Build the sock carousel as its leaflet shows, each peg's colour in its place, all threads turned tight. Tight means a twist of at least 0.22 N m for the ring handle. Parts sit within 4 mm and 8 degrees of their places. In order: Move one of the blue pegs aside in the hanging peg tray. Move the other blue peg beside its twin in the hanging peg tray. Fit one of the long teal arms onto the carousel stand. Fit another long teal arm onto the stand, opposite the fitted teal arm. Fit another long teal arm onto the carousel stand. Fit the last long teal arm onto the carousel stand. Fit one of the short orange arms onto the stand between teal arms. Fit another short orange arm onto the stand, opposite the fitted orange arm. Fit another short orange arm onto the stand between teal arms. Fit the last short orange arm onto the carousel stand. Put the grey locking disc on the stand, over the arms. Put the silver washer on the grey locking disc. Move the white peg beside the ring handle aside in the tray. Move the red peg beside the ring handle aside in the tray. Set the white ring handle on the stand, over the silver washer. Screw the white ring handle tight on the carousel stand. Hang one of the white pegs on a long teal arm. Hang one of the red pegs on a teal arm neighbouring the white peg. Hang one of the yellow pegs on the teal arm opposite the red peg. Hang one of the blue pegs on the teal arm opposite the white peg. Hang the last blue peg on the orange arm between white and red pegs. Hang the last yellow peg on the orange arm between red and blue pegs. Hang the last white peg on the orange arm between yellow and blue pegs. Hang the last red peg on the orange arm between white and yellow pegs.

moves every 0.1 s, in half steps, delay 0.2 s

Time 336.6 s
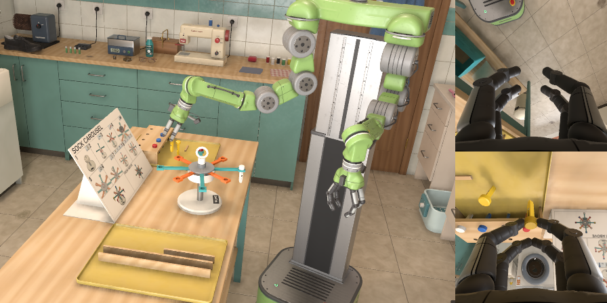C525 R452699705460591505489501401016t518484646i518516646m482506643r482495642e551657716 L610702580500600500569500428035t518526647i518475647m482474647r482526647e649642647

R530444398500494500500
R530444398498492500500
R530444398
R530446396498494498500
R530452396500492498500
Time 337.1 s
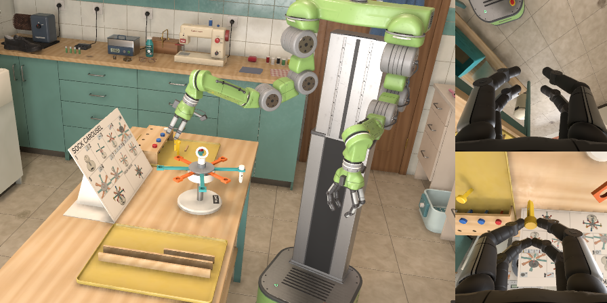C525 R459685677459591503494500400016t518484646i518516646m482506643r482495642e551651707 L610702580500600500569499428035t518526647i518475647m482474647r482526647e649642647

R532462394500492500500
R532472390498494500500
R534480390498494500500
R536484390498494500500
R540486390498494500500
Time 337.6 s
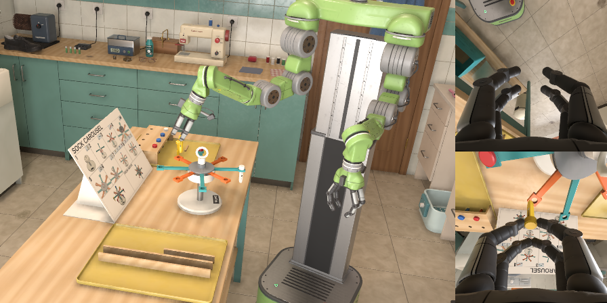C525 R467675648459591500500500400016t518484646i518516646m482506643r482495642e548643694 L610702580500600500569500428035t518526647i518475647m482474647r482526647e649642647

R542490390498494500500
R546496392498494502500
R548502394498494502500
R552508396498494500500
R552510404498494500500
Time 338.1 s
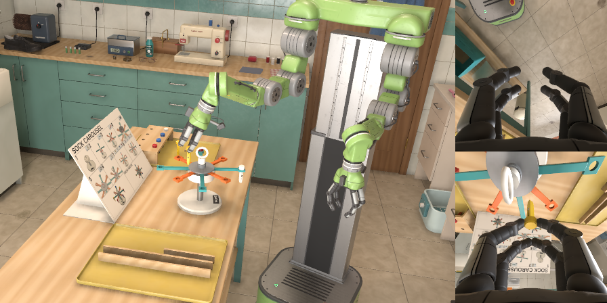C525 R477674619458591498504500400016t518484646i518516646m482506643r482495642e548636678 L610702580500600500569499428035t518526647i518475647m482474647r482526647e649642647

R550512416
R538510440498496500500
R524508464
R510502486
R504500500
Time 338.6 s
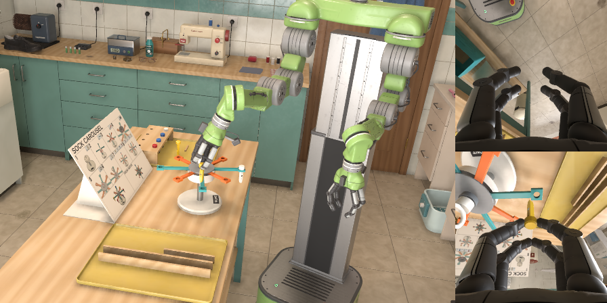C525 R489677597459591497508500400016t518484646i518516646m482506643r482495642e550631666 L610702580500600500569500428035t518526647i518475647m482474647r482526647e649642647

hold
hold
hold
hold
R500502500500500502500
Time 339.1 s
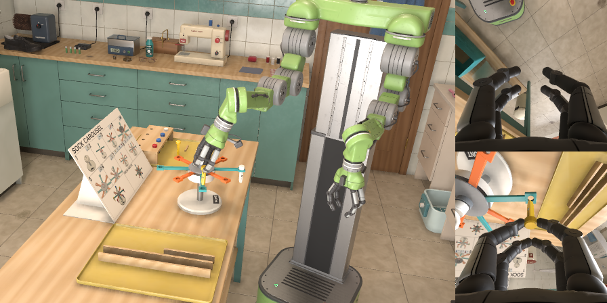C525 R489677596459591496508500400016t518484646i518516646m482506643r482495642e550631666 L610702580500600500569500428035t518526647i518475647m482474647r482526647e649642647

R498508500
R498516502
R498524504
R500534502
R502542502
R502550502
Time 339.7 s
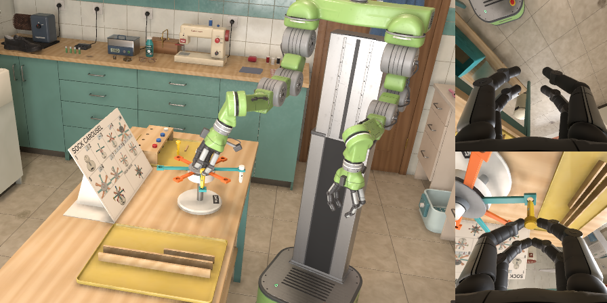C525 R489681595458591496508500400016t518484646i518516646m482506643r482495642e550634666 L610702580500600500569500428035t518526647i518475647m482474647r482526647e649642647

R502550502
R502540502
R502526504
R502512504
hold
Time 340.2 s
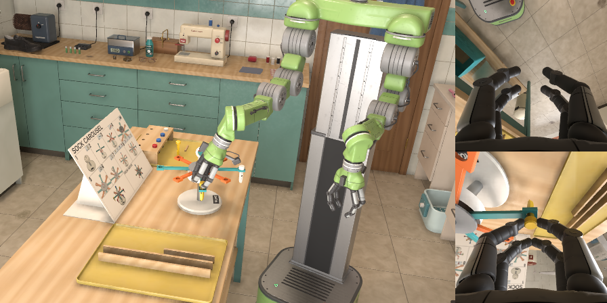C525 R489693595458591496508500400016t518484646i518516646m482506643r482495642e550638667 L610702580500600500569500428035t518526647i518475647m482474647r482526647e649642647

R500506502
hold
hold
R500510502
R500512502
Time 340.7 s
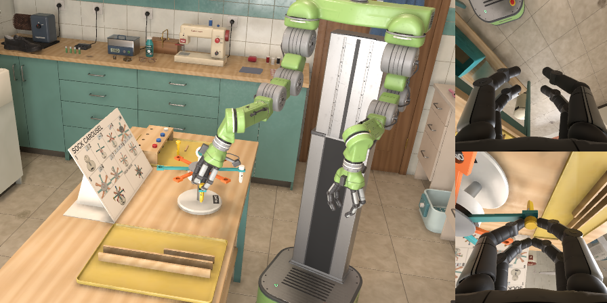C525 R489694595458591496509500400016t518484646i518516646m482506643r482495642e550638666 L610702580500600500569500428035t518526647i518475647m482474647r482526647e649642647

hold
R500512502
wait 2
Rt500507498i500489496m500496498r500504498
Rt500501500i500499500m500499500r500501500
Rt500499500i500501500m500501500r500499500
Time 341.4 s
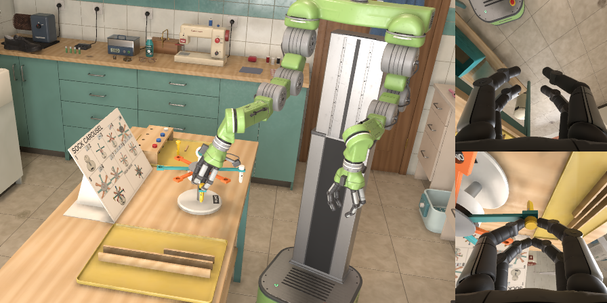C525 R489694595458591496509500400016t518484646i518516646m482506643r482495642e550637666 L610702581500600500569500428035t518526647i518475647m482474647r482526647e649642647

Rt500498500i500501500m500502500r500498500
Rt500497501i500501500m500502500r500498500
Rt500496501i500502500m500503500r500497500
Rt501490501i500507499m500511502r500488502
Rt501488502m500513503r500486503
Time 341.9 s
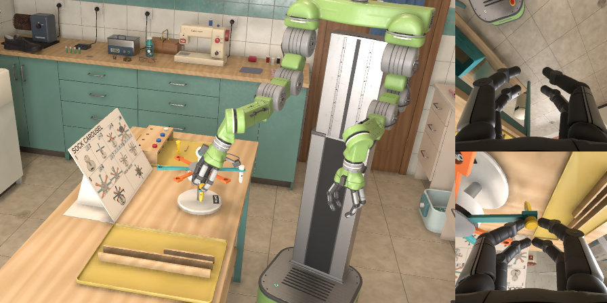C525 R489694595458591496509500400020t517483645i518519647m482509643r482492643e550637666 L610702580500600500569500428035t518526647i518475647m482474647r482526647e649642647

Rt502487502m500512503r500487503
Rt502487502i500502500m500508502r500492502
R500498508t502488503
R500478510t501489503r500497501e502504502 Le498498498
R500458506t500492502
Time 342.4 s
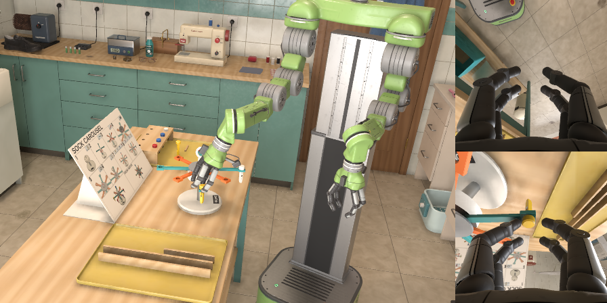C525 R489694595458591496509500400037t519473646i518525646m482524646r482477646e550637666 L610702580500600500569500428035t518526647i518475647m482474647r482526647e649642647

R500446502t499503500m500501500
R502454502t499508499
hold
Rt500505499
hold
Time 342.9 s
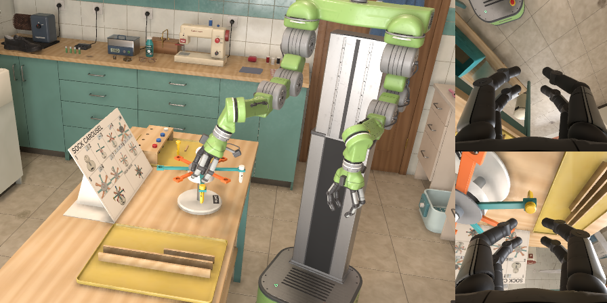C525 R489684595458591496509499400036t518473647i518525646m482525647r482475647e550635666 L610702580500600500569500428035t518526647i518475647m482474647r482526647e649641647

R500498502
hold
hold
R500496504
hold
hold
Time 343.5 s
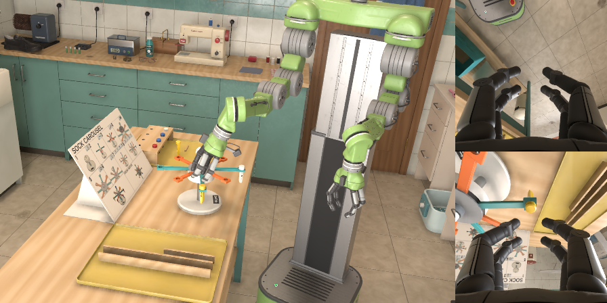C525 R488684595458591496508500400035t519475646i518525646m482525647r482475647e550635666 L610702580500600500569500428035t518526647i518475647m482474647r482526647e649641647

hold
Rt500498501i500502501m500503501r500497501
Rt500486504i500514504m500514503r500486503
Rt500469504i500531504m500532504r500469503
Rt500462500i500541500m500541500r500458499
Rt500468497i500535497m500536497r500464497
Rt500480496i500521496
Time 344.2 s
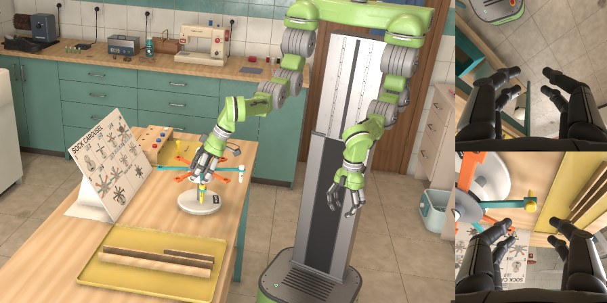C525 R488684595458591496508500400090t519446651i518553651m482553651r482448651e550635666 L610702580500600500569500428035t518526647i518475647m482474647r482526647e649641647

Rt500489497m500509497
hold
hold
Rt500501500
R498496510t500511501i500495500m500495500r500505500
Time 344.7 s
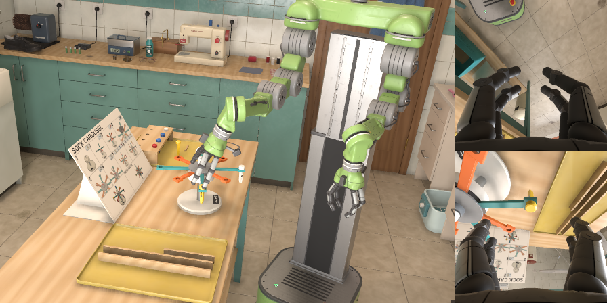C525 R488684595458591496508500400126t519425646i518573647m482574647r482426647e550635666 L610702580500600500569500428035t518526647i518475647m482474647r482526647e649641647

R490488522t500514500i500489499m500489500r500511499
R476476542500498500500t500512500i500489499m500488500r500511499
R464464564500496500500t500507499i500490499m500489499r500510499
R456456582500496500500t500505500i500489500m500489500r500511500
R452452594500496500500t500504500i500488500m500488500r500512500
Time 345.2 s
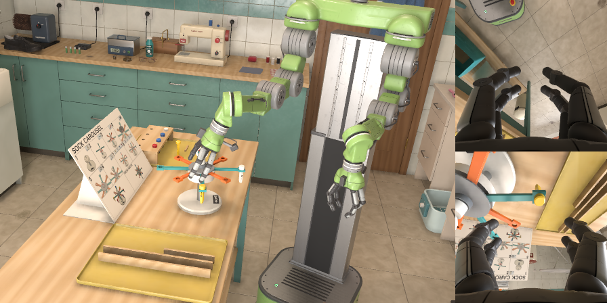C525 R484680603458591495510500401105t519440647i518561647m482561647r482439647e549637672 L610702580500600500569500428035t518526647i518475647m482474647r482526647e649641647

R452458600500496500500t500505500i500488500m500488500r500512500
R456470604502496498500t500506500i500488497m500488497r500511498
R458480608502494498500t500507500i500488492m500488492r500512493
R460488612502494500500t500508500i500487487m500487487r500513488
R462492614502494500500t500509498i500488487m500488487r500512486
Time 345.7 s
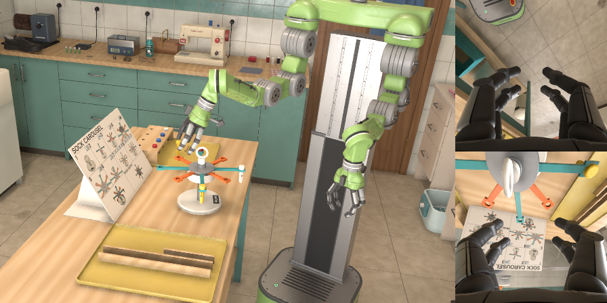C525 R472670629459591493515499401077t519449647i518542644m482542644r482457644e547640687 L610702580500600500569500428035t518526647i518475647m482474647r482526647e649641647

R462492616502494500500t500509494i500489491m500489491r500511490
R462490616502494498500t500509490i500495496m500495496r500509495
R464492614502494498500t500510487i500497499m500497499r500503499
R462490612502494500500t500511490i500497500m500497500r500503500
R460490610502494500500t500510494
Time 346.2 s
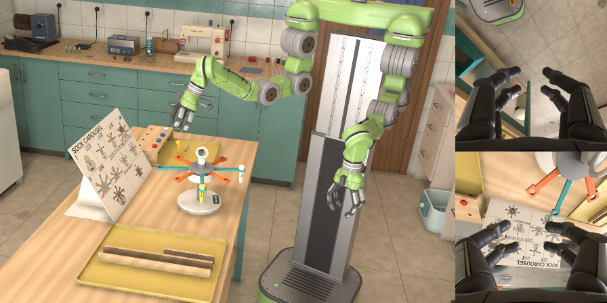C525 R461668659460591491521499402048t519464637i518528631m482528631r482473631e546643702 L610702580500600500569500428035t518526647i518475647m482474647r482526647e649641647

R458490610500494500500i500499500m500499500r500501500
R454490610500492500500t500500503i500492497m500492497r500509497
R452490608502492500500t500494502i500499500m500499500r500501500
R450490608502494500500t500501499r500499500
R450494604500494500500t500504497
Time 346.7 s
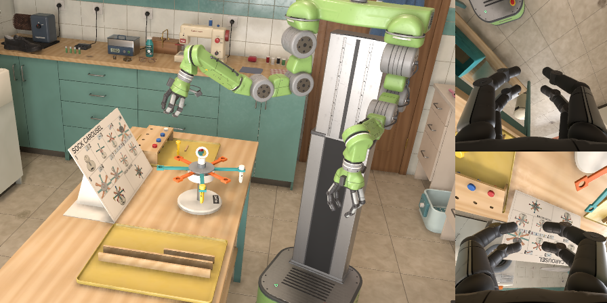C525 R449666688461591488528500404035t519471633i518522629m482522629r482479629e541643712 L610702580500600500569500428035t518526647i518475647m482474647r482526647e649641647

R452500602500494500500
R458520594502494502500m500501500
R468546582502496502500t500501500
R478572566500498502500
R484592552500498502500
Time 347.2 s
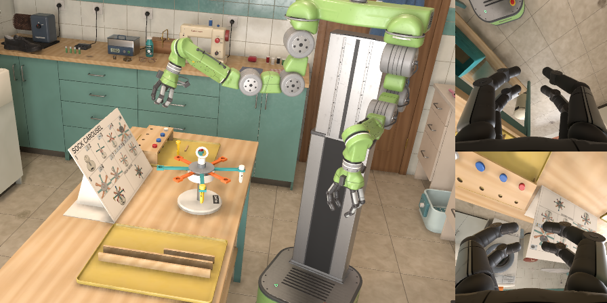C525 R437671713462592486534500406034t519475630i518525630m482525631r482475630e532642722 L609702581500600500569500428035t518526647i518475647m482474647r482526647e649641647

R488604544
R490610542502498502500
R490604538
R492596534
R498576524500500502500
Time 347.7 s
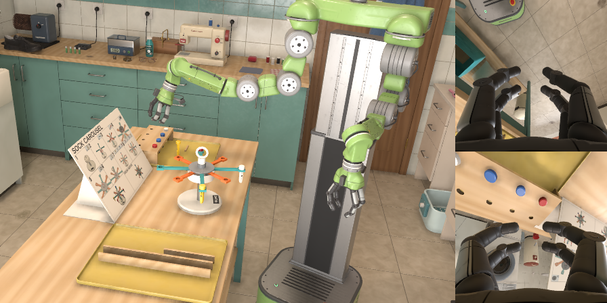C525 R433697726463592485536500407033t519475630i518525630m482525631r482475630e532651727 L609702580500600500569500428035t518526647i518475647m482474647r482526647e649641647

R500550514
R502524506
R504508502
hold
hold
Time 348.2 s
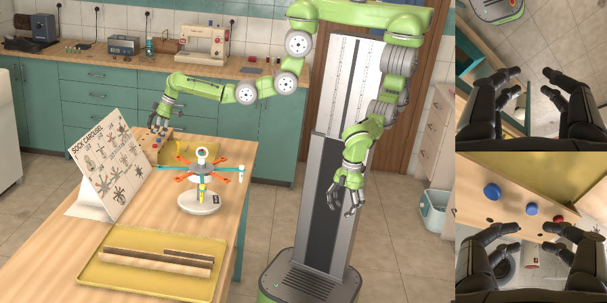C525 R432709730462591485536500407033t519475630i518525630m482525631r482475630e532654728 L609702581500600500569500428035t518526647i518475647m482474647r482526647e649641647

hold
R502498500
hold
R504498498
hold
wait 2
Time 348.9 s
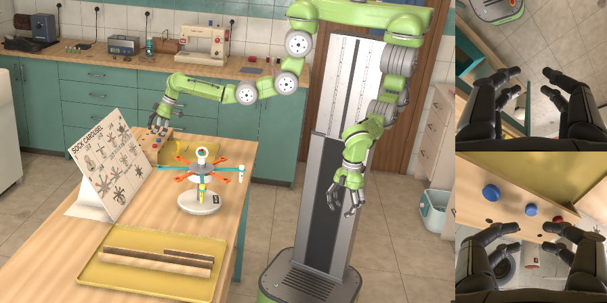C525 R432709729462591485536500407033t519475630i518525630m482525631r482475630e532654728 L609702581500600500569500428035t518526647i518475647m482474647r482526647e649641647

R506518500
R508538498
R506542498
R504534500
R502518500
R504506502
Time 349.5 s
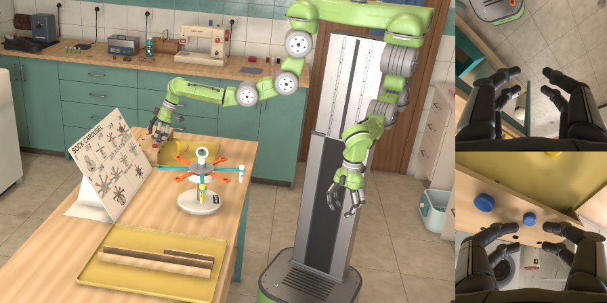C525 R432717729462591485536500407033t519475630i518525630m482525631r482475630e533656728 L609702581500600500569500428035t518526647i518475647m482474647r482526647e649641647

hold
hold
R502500500t500503500i500498500m500497500r500502500
Rt500508500i500492500m500492500r500508500
Rt500501500i500498500m500498500r500502500
